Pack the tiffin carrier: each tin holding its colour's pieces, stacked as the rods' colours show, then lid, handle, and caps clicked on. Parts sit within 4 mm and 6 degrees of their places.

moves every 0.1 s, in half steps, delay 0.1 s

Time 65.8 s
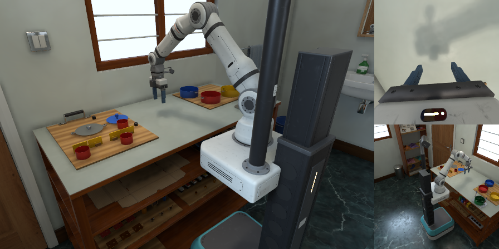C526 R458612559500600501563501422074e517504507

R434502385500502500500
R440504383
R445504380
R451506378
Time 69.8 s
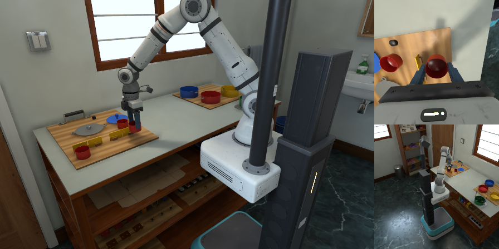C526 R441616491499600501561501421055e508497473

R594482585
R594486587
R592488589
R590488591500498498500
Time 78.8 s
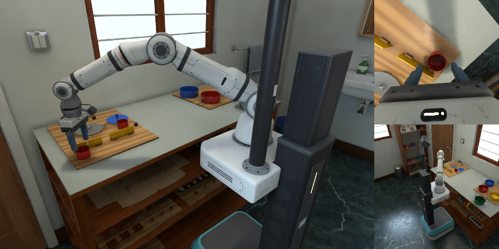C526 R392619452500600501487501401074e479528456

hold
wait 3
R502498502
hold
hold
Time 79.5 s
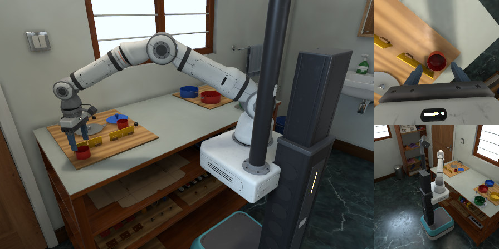C526 R392619452499600501488501401074e479528456

hold
R500520498
R502540498
R502546498
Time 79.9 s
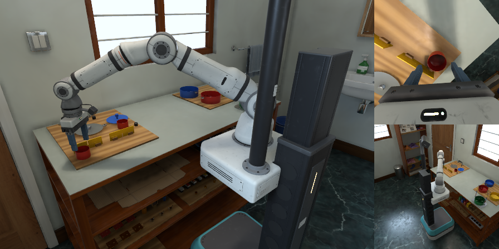C526 R392620452499600501488501401074e479528456

R500534498500500502500
R500520500
R500508500
hold
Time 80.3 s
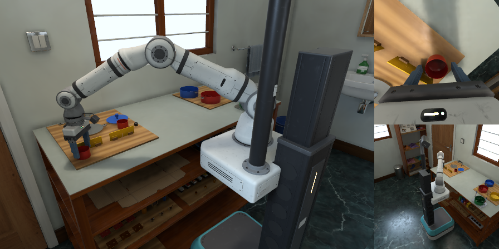C526 R392628452499600501488501401074e478531456

R502498500500500500473
hold
R500500500
hold
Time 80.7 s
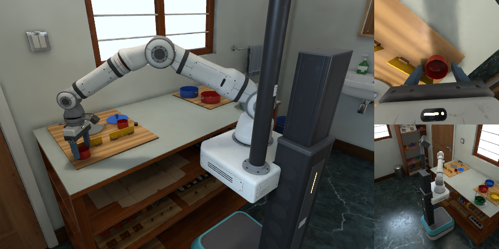C526 R393628452499600501488501401070e478531456

hold
hold
hold
hold
R500478500500500500490
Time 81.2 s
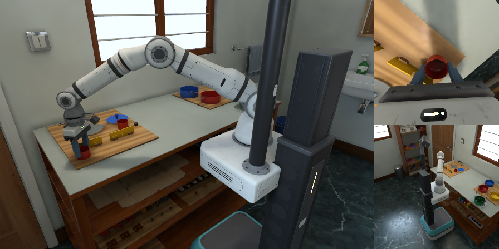C526 R392628452499600501488501401055e478531456

R500454500
R502438502
R508438507
R526452526
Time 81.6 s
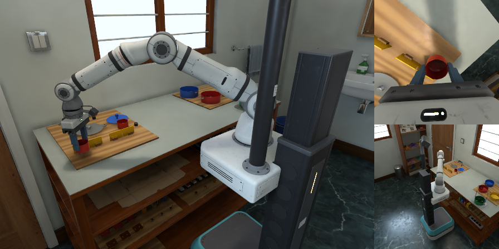C526 R393619452499600501488501401055e480528456

R549468550500502500500
R569478573
R584482588500504498500
R591486593500504498500
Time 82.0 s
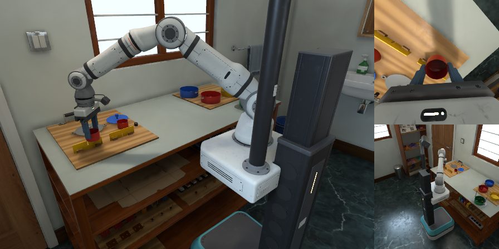C526 R404612464498600501487501401055e487516461

R593488595500504498500
R591490595500504500500
R591490595500504500500
R593492595500504498500
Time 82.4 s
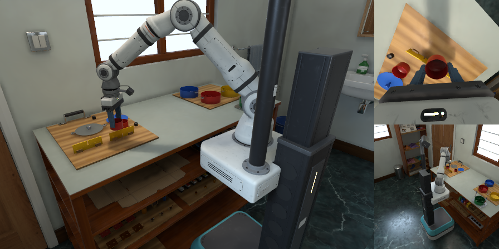C526 R423610485498600500483500401055e500503470

R593492595500504498500
R591494595
R591494595502504500500
R591494595
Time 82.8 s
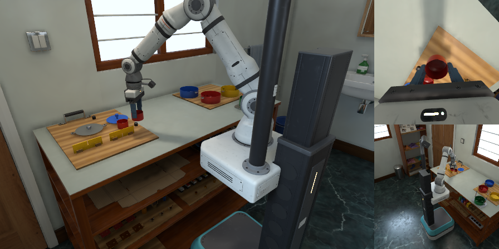C526 R443609505499600500481500402055e512496479

R591494595500504498500
R591496597500504498500
R591498597500504498500
R591496595500504498500
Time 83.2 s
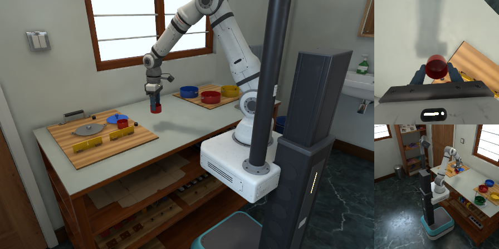C526 R462608526499600500478500402055e523491486

R591496595502504500500
R591498597502504500500
R591498597500504498500
R589498597500504498500
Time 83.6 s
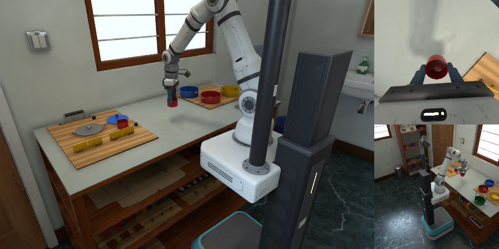C526 R482608546499600501475500403055e532490494

R589500597
R591500597502504500500
R591502599
R591502599500504498500
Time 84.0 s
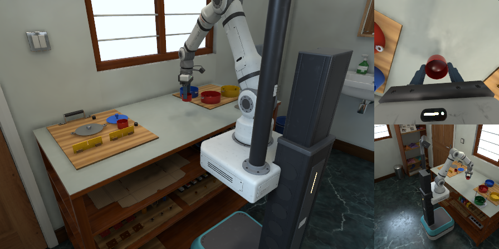C526 R501608566499600501473500404055e539491503

R591502599500504498500
R591504599502504500500
R591504597502504500500
R591506597502504498500
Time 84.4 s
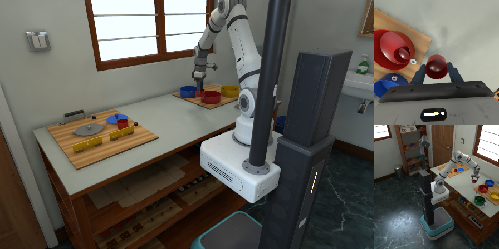C526 R521608587499600501470500405055e546495514

R589508597500504498500
R584510590500504500500
R576512582
R558516560502502498500
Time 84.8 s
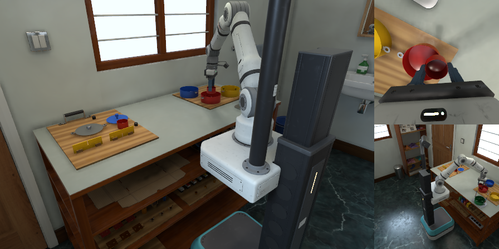C526 R539610606499600500467500405055e553503526

R537516539502502498500
R517510519
hold
hold
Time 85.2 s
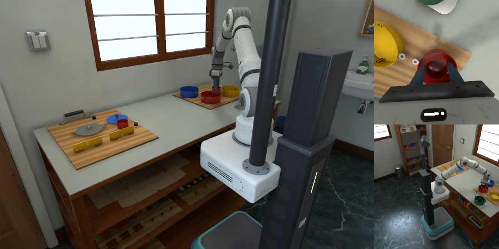C526 R546613614500600501467501406055e557509533

hold
hold
R500512500
R500526500
R500538500
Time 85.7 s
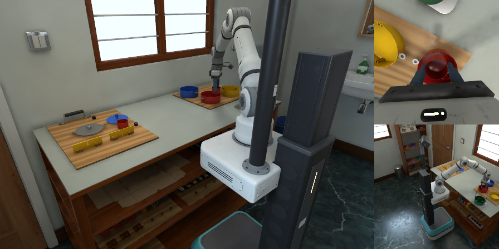C526 R546614614500600502467501406055e557509533

R500542500
R500544500
R500540500
R500532498
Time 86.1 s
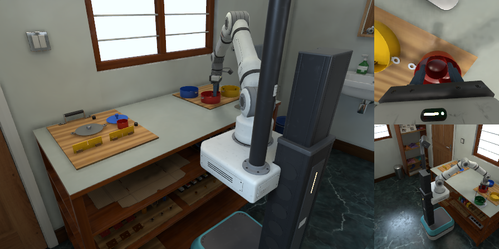C526 R546622614500600501467501406055e557513536

R500522500
hold
R500504500
hold
